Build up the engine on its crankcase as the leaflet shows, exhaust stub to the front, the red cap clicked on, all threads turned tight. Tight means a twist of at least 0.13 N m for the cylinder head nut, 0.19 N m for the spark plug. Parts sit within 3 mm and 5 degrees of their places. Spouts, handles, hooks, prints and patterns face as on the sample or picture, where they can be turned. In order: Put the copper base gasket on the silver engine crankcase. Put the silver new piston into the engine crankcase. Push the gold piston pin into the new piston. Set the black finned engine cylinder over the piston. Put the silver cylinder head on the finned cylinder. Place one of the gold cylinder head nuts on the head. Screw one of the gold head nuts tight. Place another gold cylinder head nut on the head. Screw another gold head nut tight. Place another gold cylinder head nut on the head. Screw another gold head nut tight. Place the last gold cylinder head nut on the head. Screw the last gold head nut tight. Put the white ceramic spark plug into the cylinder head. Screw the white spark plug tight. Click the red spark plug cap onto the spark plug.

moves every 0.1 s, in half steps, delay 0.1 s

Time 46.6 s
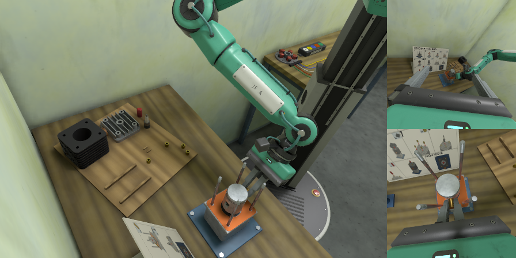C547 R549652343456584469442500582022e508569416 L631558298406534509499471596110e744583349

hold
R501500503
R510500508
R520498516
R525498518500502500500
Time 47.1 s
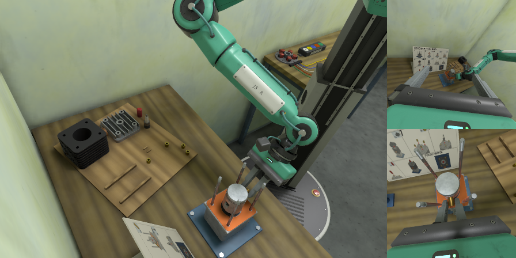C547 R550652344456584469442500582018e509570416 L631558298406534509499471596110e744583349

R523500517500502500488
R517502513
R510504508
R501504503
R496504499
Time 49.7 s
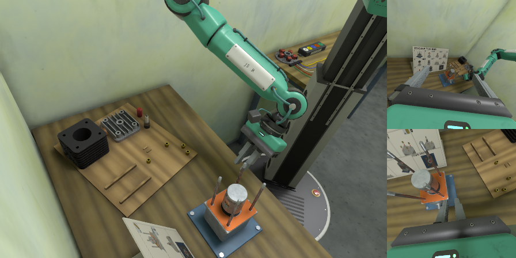C547 R543648365456585470445502584031e500562432 L631558298406534509499471596110e744583349

R434484573487526489521
R422488565485536484500
R409490553482544480524
R400494544479554477500
R398496538476560472525
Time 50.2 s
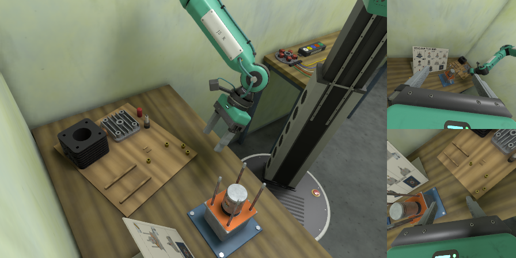C547 R524645380459586471473519594076e492547448 L631558298406534509499471596110e744583349

R403496532475566471500
R408496527475572471513
R414498523475574469500
R419498521475574469500
R423498518476574472500
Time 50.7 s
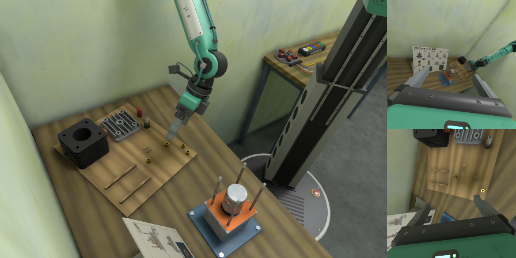C547 R497645388467591474547540579110e488528461 L631558298406534509499471596110e744583349

R425500519478574473500
R423500516478576473500
R423500516481576471500
R419502516483576472500
R415502515482576474500
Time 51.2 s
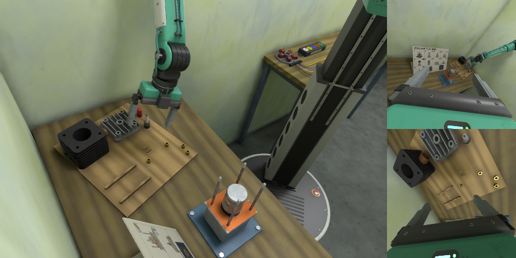C547 R478645392473594477590533528110e488522463 L631558298406534509499471596110e744583349

R409504515484574475500
R400506516486574475500
R396508514489568479500
R395510512490558481500
R397516508491550484500e501542470
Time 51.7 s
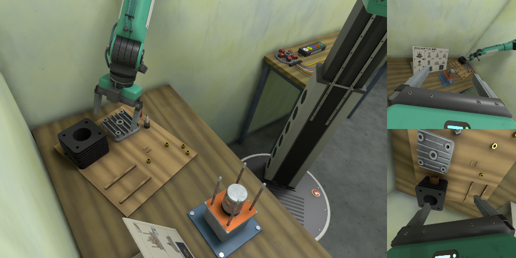C547 R451647395480596479592511462110e488524462 L631558298406534509498471596110e744583349

R404524506494542487500
R422524503497530492500
R447520504498520495500
R473510503499510497500
hold
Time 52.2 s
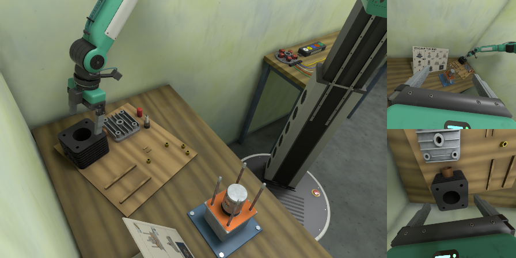C547 R430653396484597480578500437110e489536455 L631558298406534509498471596110e744583349

hold
hold
hold
hold
R504498500
hold
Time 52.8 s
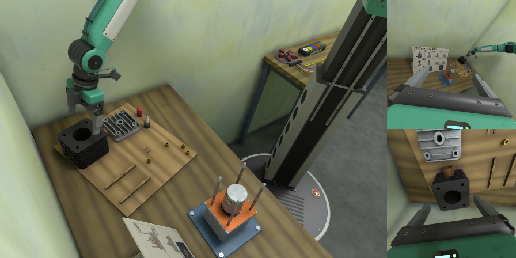C547 R430654396483597480577500437110e489537454 L631558298406534509499471596110e744583349

hold
hold
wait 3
R501518498499502502500
R500540496
R499552491
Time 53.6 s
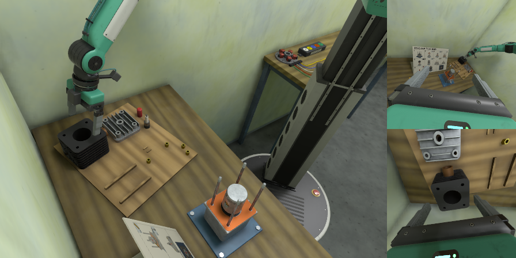C547 R430656396483597480577501436110e490541452 L631558298406534509499471596110e744583349

R493548491
R495544492
R496536494
R500520496
hold
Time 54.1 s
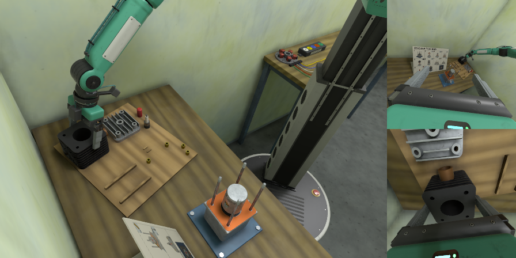C547 R428669394483597480577501436110e495554444 L631558298406534509499471596110e744583349

hold
R502496501497500501486
hold
R502498501500500500500
hold
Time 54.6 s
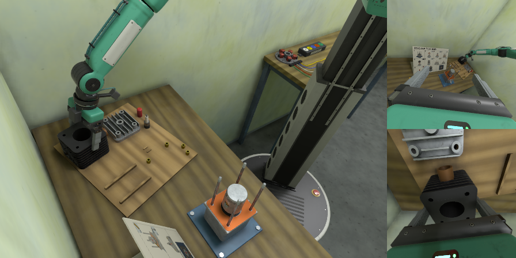C547 R428669393482596480577500436104e495554445 L631558298406534509499471596110e744583349

hold
hold
R506480500
R511462498500502500500
R525438490
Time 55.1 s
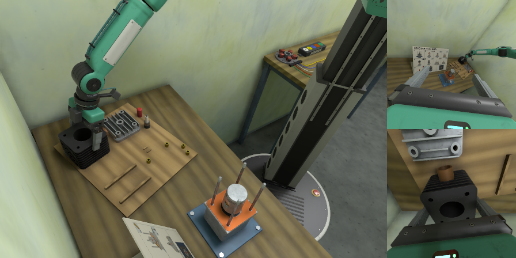C547 R429669393483597480577500436105e495553445 L630558298406534509498471596110e744583349

R542416484
R565396480497502501500
R579400477497504501500
R584410470499506502500
R586424464498506499500
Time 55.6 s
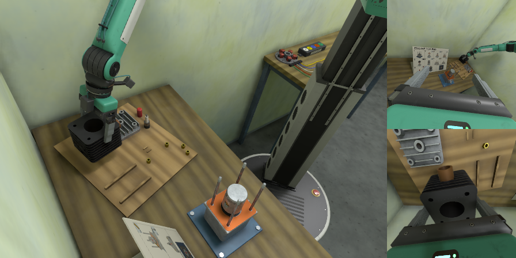C547 R443651388482597481575501434105e489534455 L631558298406534509499471596110e744583349

R587426462498506499500
R589426463497506501500
R591428464497508501500
R593428462497508501500
R593430462497508501500
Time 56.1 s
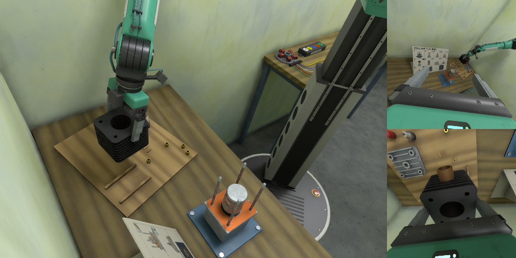C547 R465636379481597483570501429105e487524460 L631558298406534509499471596110e744583349

R594432461496508500500
R594434461498508499500e499502487
R596436461498508499500e497502484
R596436461497508501500e498508478
R598440462497508501500
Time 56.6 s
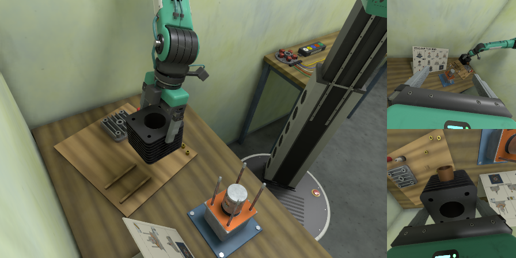C547 R489623369480597484564501423105e487523458 L631558298406534509499471596110e744583349

R598442462498506499500
R598444460496506499500
R600446461497504501500
R600450463497504501500
R590462466
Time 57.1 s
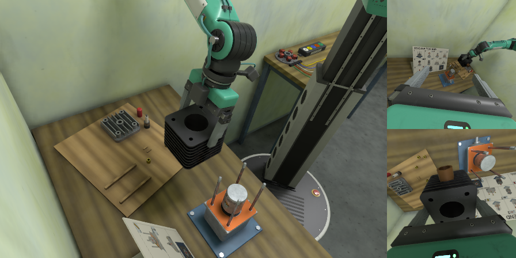C547 R514612359479597485559501419105e487530449 L631558298406534509498471596110e744583349

R577474471
R559484480
R542486486497502501500
R528490494
R520488497e503506480
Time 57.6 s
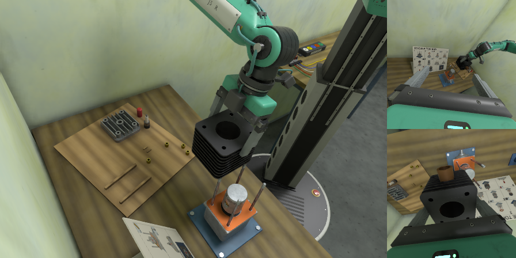C547 R530610352478596485557500418105e490541437 L631558298406534509499471596110e744583349

R517488500e502502484
R513486500e502502488
Re503504493
hold
R506486502
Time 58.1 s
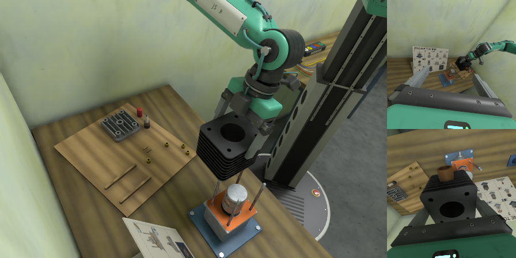C547 R531610352479596485557500418105e490542435 L631558298406534509499471596110e744583349

hold
hold
hold
R505484504
R507484505
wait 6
R519484484499500502500
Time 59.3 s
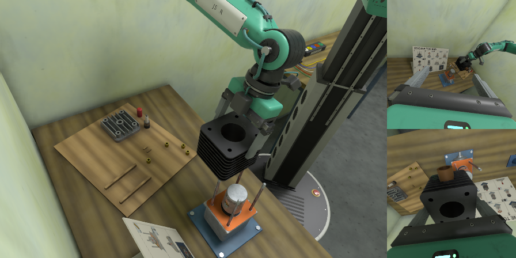C547 R532610352479596485557499418105e490542435 L631558298406534509499471596110e744583349

R533486463
R545486444
R545488442499500504500
R538492455e522524442
R526496476e514512463
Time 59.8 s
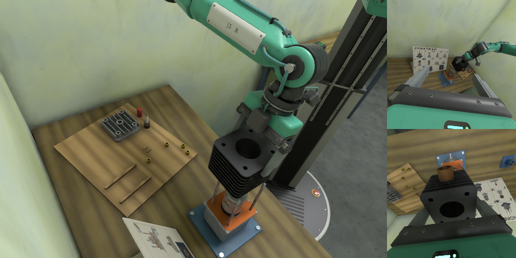C547 R541611339477596485557501418105e496551421 L631558298406534509498471596110e744583349

R511496493e509508482
R505498504e505506491
R502498505e502502494
R505498504e502502494
R506498502e504502495
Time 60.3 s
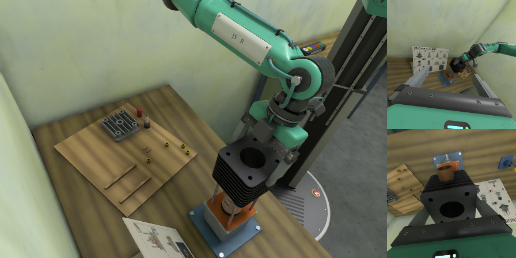C547 R541615338477596485557500418105e497553419 L631558298406534509498471596110e744583349

R506496502e504502495
Re501500496
R503486503
R503484503
hold
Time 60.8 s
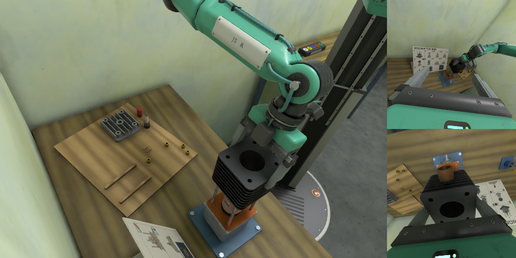C547 R542616338477596485557500418105e497553419 L631558298406534509499471596110e744583349

R505488504
R505498504
R505512504
R503520503
R503524503
R503524503
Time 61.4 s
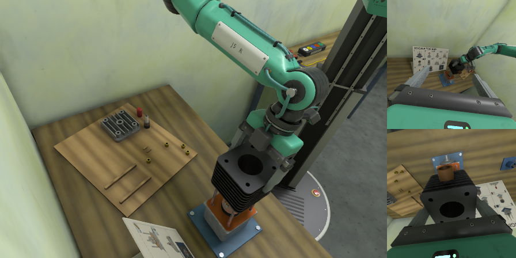C547 R541622338477596485557500418105e499556420 L631558298406534509499471596110e744583349

R505524504e507510492
R505522504e507510492
R505522504e509512493
R505524504e510512495
R505524504e509512493
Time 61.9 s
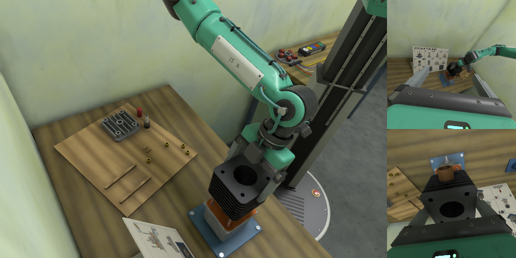C547 R541632338477596485557501418105e501559419 L631558298406534509499471596110e744583349

R505524504e509512493
R505522504e511514493
R503518503e511512493
R503516503e509510493
R503510503e507508492
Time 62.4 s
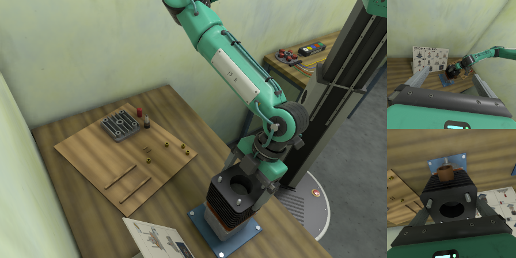C547 R541642338477596485557501418105e503563419 L631558298406534509499471596110e744583349

R505504504e507506494
R503500503e505504493
R506500502e505504493
R503498503e505504493
R503498503e504504495
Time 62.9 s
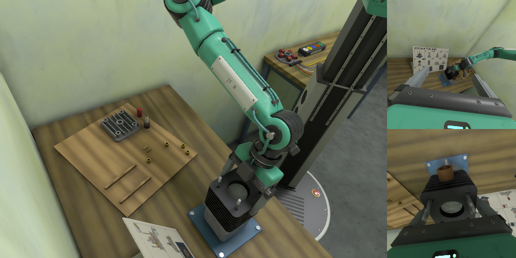C547 R541647338477596485557501418105e504565419 L631558298406534509499471596110e744583349

Re505504493
R503498503
hold
hold
hold
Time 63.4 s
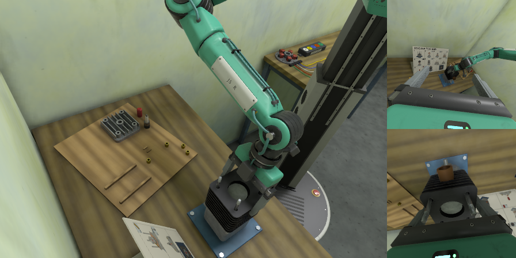C547 R542647338477596484557500418105e504565419 L631558298406534509499471596110e744583349

hold
hold
R501502503500500500510
R503496503
R503494503
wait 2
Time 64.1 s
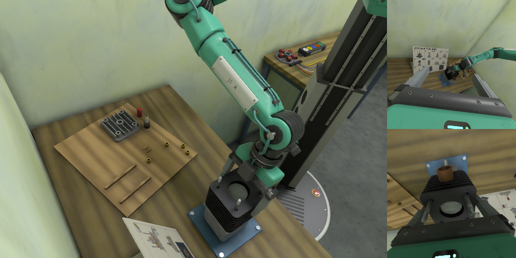C547 R542647338477596484557500418110e504565419 L631558298406534509499471596110e744583349

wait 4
R497500501
hold
hold
hold
R504478506
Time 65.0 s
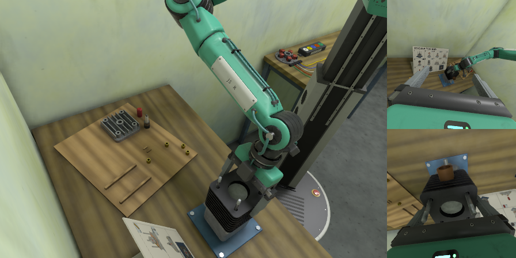C547 R541647338477596484557500418110e504565419 L631558298406534509499471596110e744583349

R508460507
R509446510e488478498
R508440512502498501500
R498436516504494501500
R486436520506492502500
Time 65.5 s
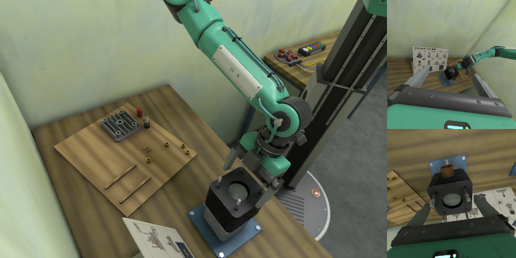C547 R543637339477596485557501418110e501561420 L631558298406534509499471596110e744583349

R472442528507488505500
R461454536509486505500
R447470549511482504500
R438484558516478504500
R428500565518472504500
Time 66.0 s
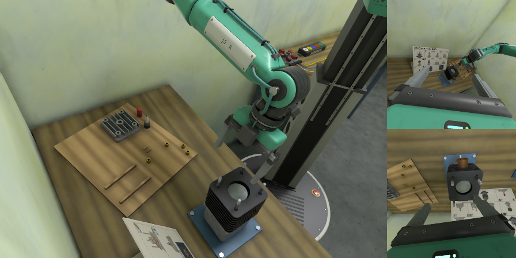C547 R534624347475596489566508426110e495551427 L631558298406534509499471596110e744583349

R425510568521468506500
R423518569525462507500e483458540
R425524568528458506500e485460533
R425530568530456505500
R428530565530454505500
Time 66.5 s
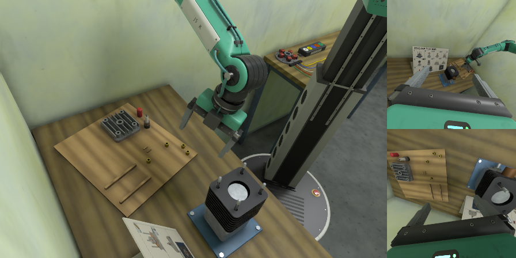C547 R515627365472596500585525453110e489539440 L631558298406534509499471596110e744583349

R444524552526462504500
R462516537521472501500
R481508521511484500500
hold
hold
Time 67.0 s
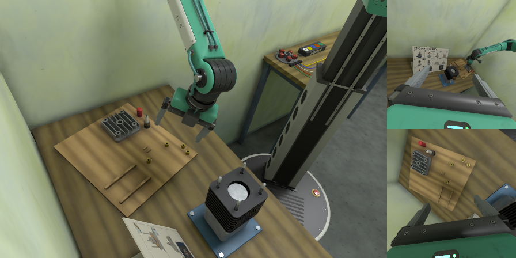C547 R501634376469594511594533487110e488535445 L631558298406534509499471596110e744583349

hold
hold
hold
R504498500
hold
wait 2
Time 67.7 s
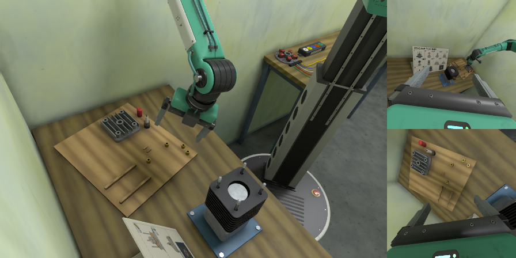C547 R502634376469594511594533487110e488535444 L631558298406534509499471596110e744583349

hold
Re504514506
Re508526512
Re508526512
Re509524510
Re510526514
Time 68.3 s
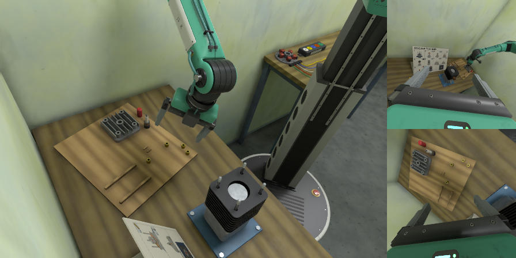C547 R502634376469594511594533487110e489538447 L631558298406534509499471596110e744583349

hold
hold
hold
hold
R485508516508488501500
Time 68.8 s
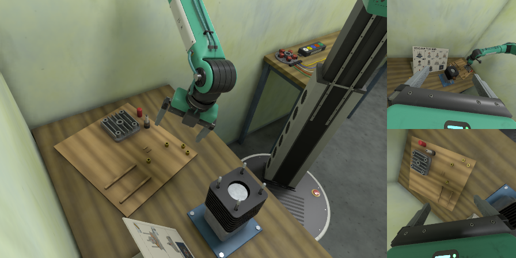C547 R501634376469594511594533487110e490541449 L631558298406534509499471596110e744583349

R466520532519476501500
R447530549528464500500
R437538560533456497500
R430542568536452494500
R430544568536454494500
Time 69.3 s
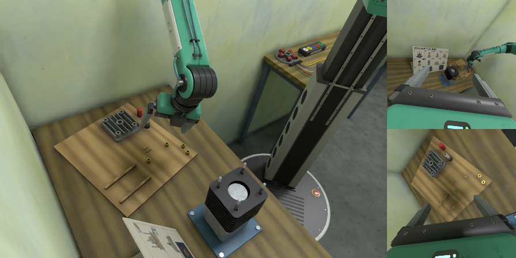C547 R489641387465591522593531521110e490540450 L631558298406534509499471596110e744583349

R431544564533460493500
R434546563531464492500
R434546563526468493500
R437548560524472494500
R438546556519478494500
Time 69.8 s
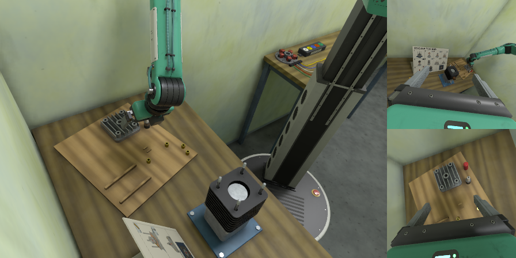C547 R471654404461585535581513557110e490541451 L631558298406534509499471596110e744583349

R444544552517482496500
R453540544512486496500
R462536537508488497500
R472528530505492498500
R479522522504494500500
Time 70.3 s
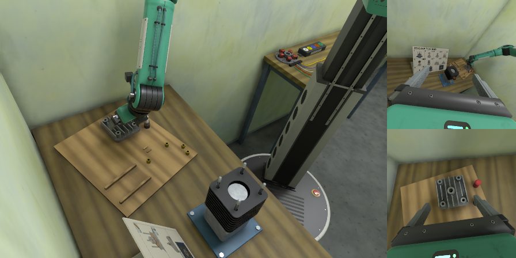C547 R456666416460582540572501570110e493547450 L631558298406534509499471596110e744583349

R489512513
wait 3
R502496501
hold
R502496501
hold
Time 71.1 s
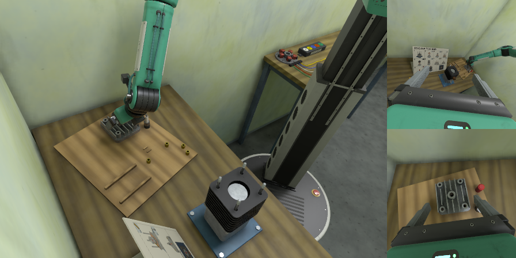C547 R455668418459582540571501571110e493549449 L631558298406534509499471596110e744583349

R502496501
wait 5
R495514509
R489530517
R486538520
R484534520
